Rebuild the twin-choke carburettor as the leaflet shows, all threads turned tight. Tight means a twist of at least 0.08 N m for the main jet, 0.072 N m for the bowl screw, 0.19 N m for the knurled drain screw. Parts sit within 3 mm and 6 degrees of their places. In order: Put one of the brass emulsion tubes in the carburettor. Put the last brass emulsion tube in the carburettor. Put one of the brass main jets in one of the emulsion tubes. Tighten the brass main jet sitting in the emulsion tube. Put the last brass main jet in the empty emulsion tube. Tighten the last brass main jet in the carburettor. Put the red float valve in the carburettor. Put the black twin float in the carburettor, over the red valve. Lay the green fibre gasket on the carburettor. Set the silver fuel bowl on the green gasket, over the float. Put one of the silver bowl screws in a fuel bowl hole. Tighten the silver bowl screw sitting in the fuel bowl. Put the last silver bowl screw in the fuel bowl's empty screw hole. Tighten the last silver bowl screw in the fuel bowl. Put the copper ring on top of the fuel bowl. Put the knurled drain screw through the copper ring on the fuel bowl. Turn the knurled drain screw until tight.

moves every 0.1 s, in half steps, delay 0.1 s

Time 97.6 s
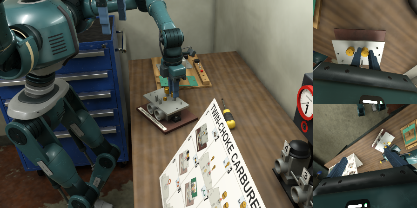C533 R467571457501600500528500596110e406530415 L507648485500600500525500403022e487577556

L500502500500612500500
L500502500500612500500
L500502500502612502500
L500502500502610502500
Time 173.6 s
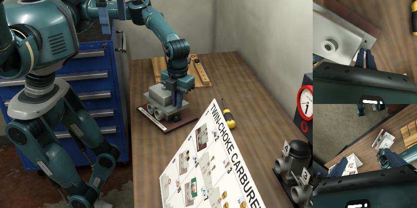C533 R467571457501600500528500596110e406530415 L509652471498600504574504433008e482584538

L502500498498582504500
L500500498498602506500
L500500498498606506500
L500500500498606506500
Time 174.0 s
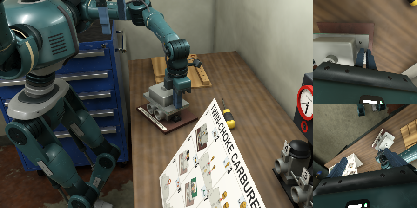C533 R467571457501600500528500596110e406530415 L509652471498600504524504403008e482585538

L500500500498604506500
L500500500498606506500
L500500500498604504500
L500500502498604504500
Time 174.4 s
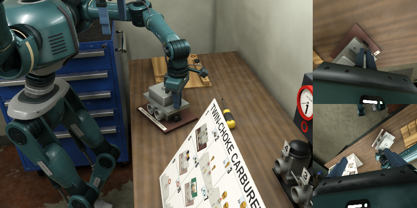C533 R467571457501600500528500596110e406530415 L509652471498600504449502414008e482586538

L500500502500602506500
L502500502500604506500
L502500502500604506500
L502500502498604506500
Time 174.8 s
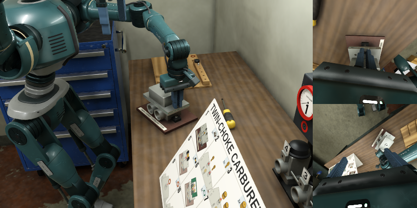C533 R467571457501600500528500596110e406530415 L509652470498600504403499474008e482587538

L502500502498604506500
L502500502498606504500
L504500502500604504500
L504500502500604506500
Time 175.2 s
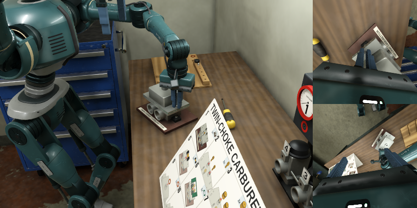C533 R467571457501600500528500596110e406530415 L509652471498600503412497548008e482588538

L504500502500604506500
L504500502498604504500
L504500502498604504500
L504500502498604504500
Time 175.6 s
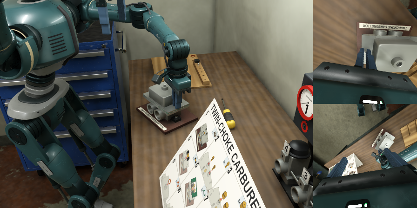C533 R467571457501600500528500596110e406530415 L509652471498600503471496596008e482588538

L504500500500606504500
L504500500500604504500
L504500500498604504500
L504500500498604504500
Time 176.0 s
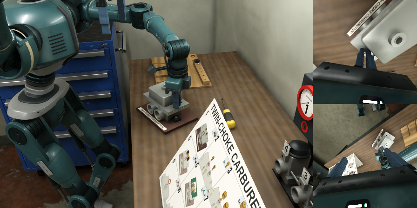C533 R467571457501600500528500596110e406530415 L509652471498600504546498589008e482589538

L504502500498598504500
L504502500500562502500
hold
L504500498500502500500
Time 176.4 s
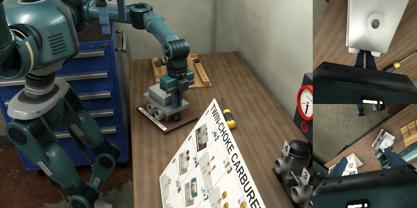C533 R467571457501600500528500596110e406530415 L509652471498600504586500550008e483589539

hold
hold
L504500498500500498510
L504502498500500498505
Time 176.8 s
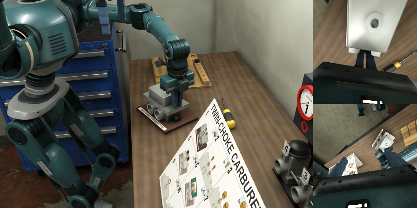C533 R467571457501600500528500596110e406530415 L509652471497600504587500550008e482589538

hold
L500502500498498500500
L500502500498492500500
L500502500500456498500
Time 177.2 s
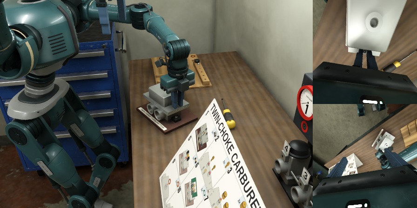C533 R467571457501600500528500596110e406530415 L509652471498600504586500550013e482589538

L500500500502418496500
L500500500502400494500e500490498
L500502498502396494500
L500502500502394494500
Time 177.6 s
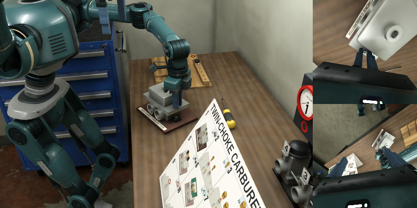C533 R467571457501600500528500596110e406530415 L509652471498600504544497590013e482588539

L500502500502394494500
L502502500502394494500
L500502500500396494500
L502500500500394494500
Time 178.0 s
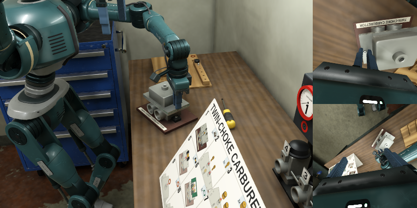C533 R467571457501600500528500596110e406530415 L509652471498600504469495595013e482588538

L502500500502394494500
L500500500502394496500
L500500500500396494500
L500500500500396494500
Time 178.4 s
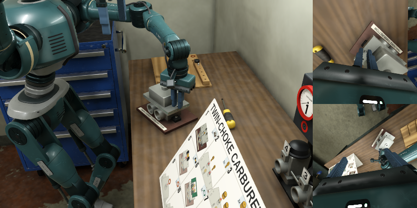C533 R467571457501600500528500596110e406530415 L509652471498600504411496546013e482587538

L500500500502396494500
L500500500502396496500
L500500500502396494500
L500500500502396494500
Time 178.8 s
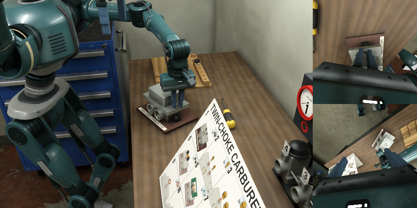C533 R467571457501600500528500596110e406530415 L509652471497600504404499471013e482587538

L500500500500394494500
L500500498500396494500
L502500500502394494500
L500500500502394496500e498492494
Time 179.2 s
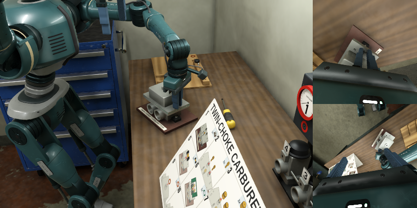C533 R467571457500600500528500596110e406530415 L509652471498600504452502413013e482586538

L500500500502394496500
L500500500502396494500
L500502500502396494500
L500500500502396494500
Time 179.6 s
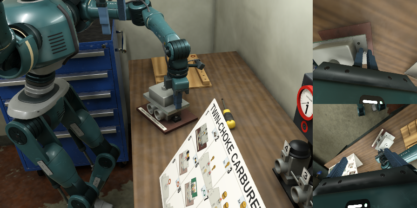C533 R467571457500600500528500596110e406530415 L509652471498600504526504404013e482585538

L500500500500400494500
L500500500500436496500
hold
hold
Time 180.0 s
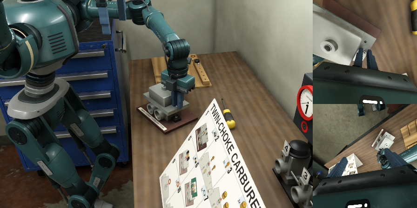C533 R467571457500600500528500596110e406530415 L509652471498600504574504433013e482584538

L500500500500500500487
hold
hold
hold
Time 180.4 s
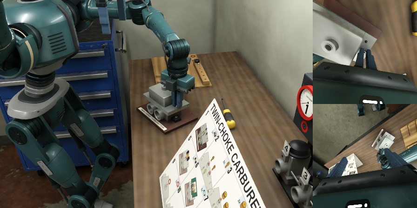C533 R467571457501600500528500596110e406530415 L509652471498600504575504434008e482584538

L500500498500508500500
L500500498500544502500
L500500498498582504500
L500500498498600506500
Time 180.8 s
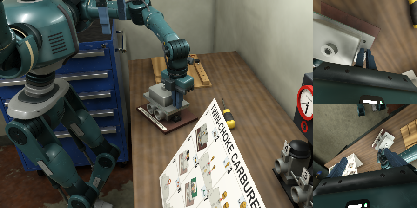C533 R467571457501600500528500596110e406530415 L509652471498600504559504419008e482584538

L500500498498606506500
L500500500500604506500
L500500500500604506500
L500500500500604506500
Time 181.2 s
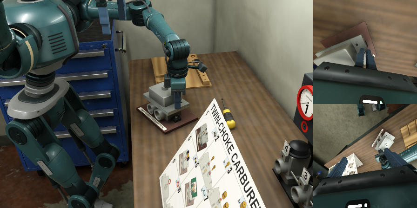C533 R467571457501600500528500596110e406530415 L509652471498600504486503401008e482585538

L500500500498604506500
L500500502498606506500
L500500502498606504500
L500500502498606504500
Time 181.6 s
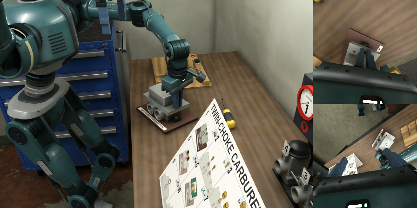C533 R467571457501600500528500596110e406530415 L509652470498600503416500446008e482586538

L502500502500606506500
L502500502500604506500
L502500502500606506500
L502500504498604506500
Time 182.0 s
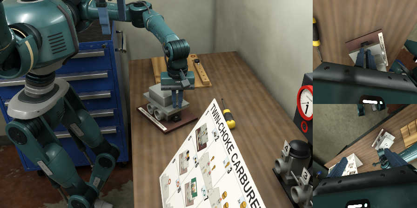C533 R467571457501600500528500596110e406530415 L509652470498600504401497512008e482587538

L504500502498604506500
L504500502500604504500
L504500502500604504500
L504500502498606504500
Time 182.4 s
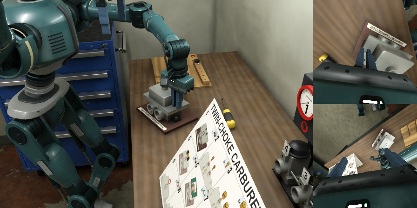C533 R467571457501600500528500596110e406530415 L509652471498600504437496578008e482588538

L504500502498604504500
L504500502500604504500
L504500500500604504500
L504500500500604506500
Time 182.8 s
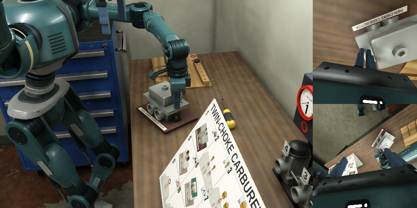C533 R467571457501600500528500596110e406530415 L509652471498600504508497600008e483588539

L504502500498606506500
L504502500498606504500
L504502500498598504500
L504502498498564502500
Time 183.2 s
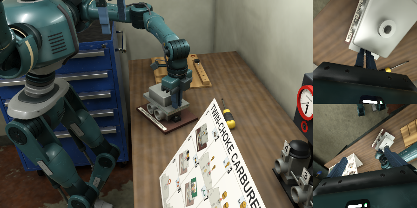C533 R467571457501600500528500596110e406530415 L509652471497600504575499566008e482589539

L504502498500524500500
hold
hold
L504502498498498500510
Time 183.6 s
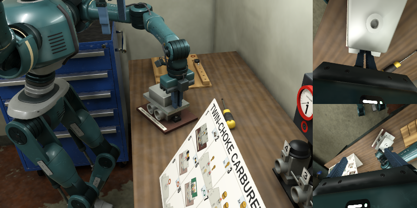C533 R467571457501600500528500596110e406530415 L509652471497600504587500550008e482589538

L504502498498498500505
hold
hold
L500500500500492498500
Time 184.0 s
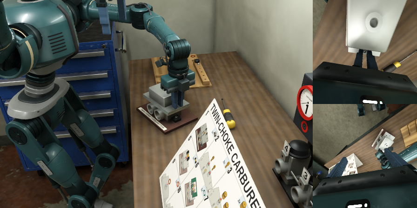C533 R467571457501600500528500596110e406530415 L509652471497600504587501550013e482589538

L500500500502456496500
L500500500502418496500
L500502500500400496500
L500502500500396494500
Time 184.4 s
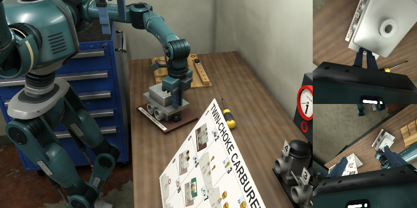C533 R467571457501600500528500596110e406530415 L509652471498600504560498580013e482589538

L500500500502394494500
L500500500502396494500
L500502500502394494500
L500500500502394494500e500492498
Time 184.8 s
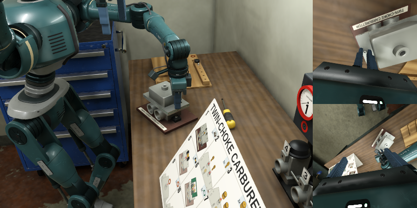C533 R467571457500600500528500596110e406530415 L509652471498600504487496599012e482589538

L502500500502396494500
L502500500502396494500
L500500500500394494500
L500500500500394494500
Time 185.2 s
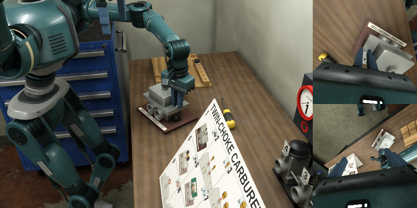C533 R467571457501600500528500596110e406530415 L509652471498600504422496562013e482587538

L500500500500394494500
L500500498502396496500
L500500500502396496500
L500500500502396494500
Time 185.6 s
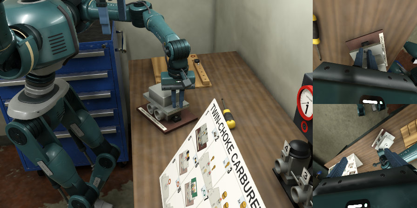C533 R467571457501600500528500596110e406530415 L509652471497600504401498489013e482587538

L500500500502396494500
L500500500500396494500
L500500500500396494500
L500500500502394494500
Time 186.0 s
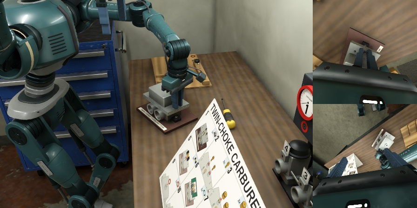C533 R467571457501600500528500596110e406530415 L509652471498600503436501423013e482586538

L500500500502396496500
L500500500502396494500e498490494
L500500500502396494500
L500500500502396494500
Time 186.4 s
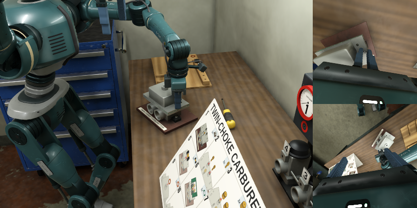C533 R467571457501600500528500596110e406530415 L509652471498600504518504402013e482585538

L500500500502396496500
L500500500500402496500
L500500500500438496500
hold
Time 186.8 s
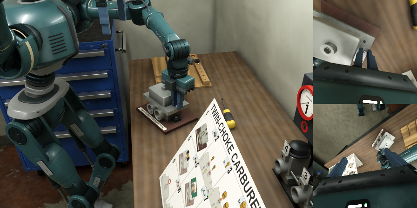C533 R467571457500600500528500596110e406530415 L509652471498600504572504431013e482584538

hold
L500500500500500500487
hold
hold
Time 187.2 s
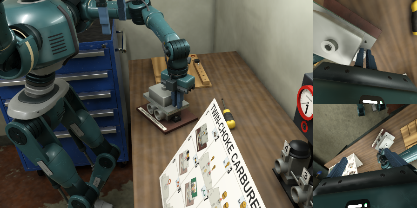C533 R467571457501600500528500596110e406530415 L509652471498600504575504434008e482584538

hold
L500500498500508500500
L500500498500544502500
L500500498498582504500
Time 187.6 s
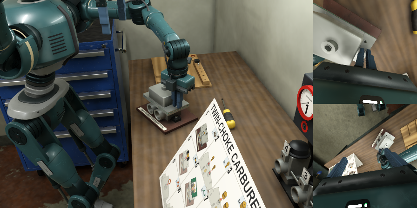C533 R467571457501600500528500596110e406530415 L509652471498600504565505424008e482584537

L500500498498600506500
L500500500498602506500
L500500500498606506500
L500500500498606506500
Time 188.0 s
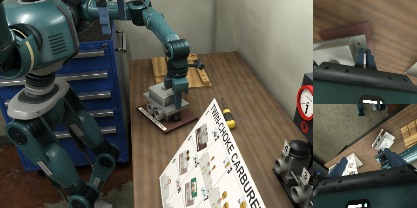C533 R467571457500600500528500596110e406530415 L509652471498600504506504400008e482585538

L500500500498606506500
L500500500498604506500
L500500502500604506500
L500500502500604504500
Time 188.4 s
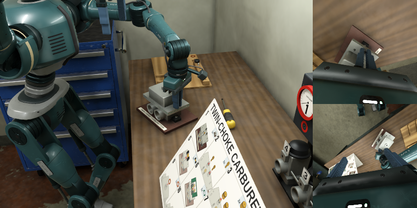C533 R467571457501600500528500596110e406530415 L509652471498600503434501424008e482586538

L500500502498606504500
L502502502498606506500
L502502502500604506500
L502502502500604506500
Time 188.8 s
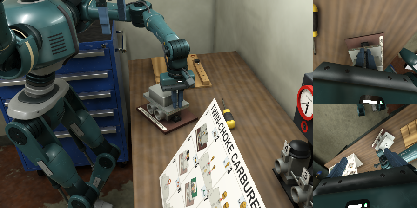C533 R467571457501600500528500596110e406530415 L509652470498600503400498493007e482587538

L502502502500604506500
L504502502498604506500
L504502502498604504500
L504502502498604504500
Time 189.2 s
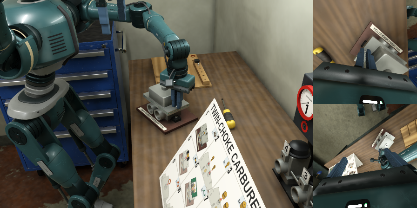C533 R467571457501600500528500596110e406530415 L509652470497600503424496564007e482588538

L504502502500604504500
L504502502500604504500
L504502502500602506500
L504502500498604506500
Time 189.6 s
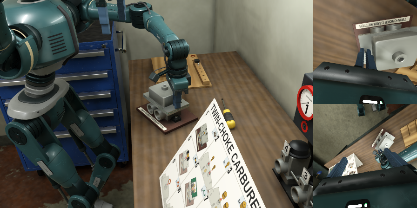C533 R467571457501600500528500596110e406530415 L509652471498600504490496599007e482588538

L504502500498606504500
L504502500498606504500
L502502500500606506500
L502502502500600506500
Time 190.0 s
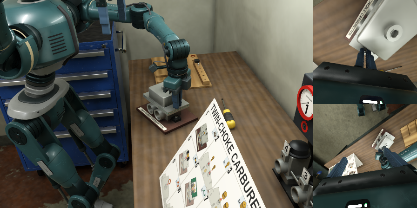C533 R467571457501600500528500596110e406530415 L509652471498600503562499578007e482589539

L500502502500562502500
L500502502500524500500
hold
hold
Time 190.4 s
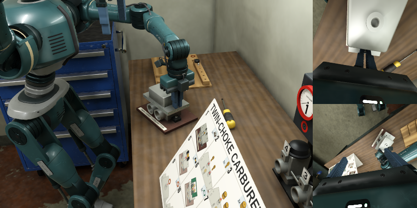C533 R467571457501600500528500596110e406530415 L509652471498600504587500550008e482589538

L502502502500498500510
L502502502500498500505
hold
hold
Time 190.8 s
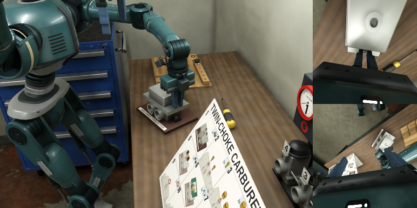C533 R467571457501600500528500596110e406530415 L509652471498600504586500550013e483589539

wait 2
L498472500
L500442502500498500500
L505424514500488500500
L508428527500474500500
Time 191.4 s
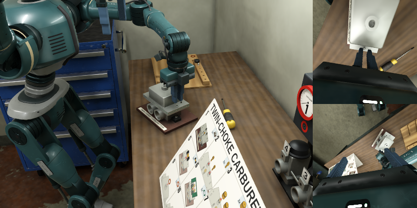C533 R467571457501600500528500596110e406530415 L509644471498600504586500552013e483586539

L512448537498466500500
L513470541498464500500
L513486543500462500500
L511492543500462500500
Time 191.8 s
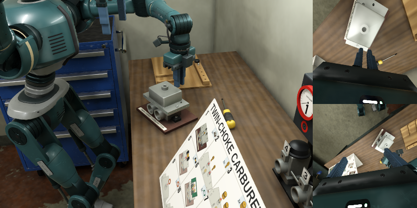C533 R467571457501600500528500596110e406530415 L512634479497600502570500571013e485580547

L513496543500462500500e509488541
L515496545500462500500
L515498545500462498500
L515500547500462498500
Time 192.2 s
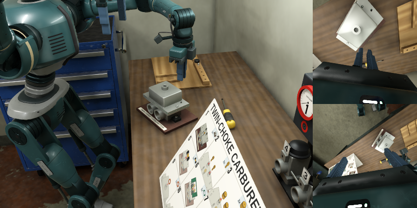C533 R467571457501600500528500596110e406530415 L515633489497600501547500588013e488578557

L515502549500462500500
L515502551500462500509
L517504553500462500500
L516506555500462500500
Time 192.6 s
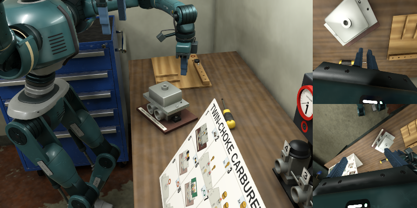C533 R467571457501600500528500596110e406530415 L518633499497600501520500598018e489577567

L516510555500462500500
L518510555500462498500
L518510557500462498500
L516512555500462500500
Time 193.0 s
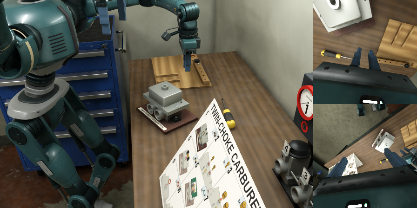C533 R467571457501600500528500596110e406530415 L522635511498600500491500600022e489578577

L516514555500462500500
L518514555500462500500
L518512555502462498500
L516514555502462498500
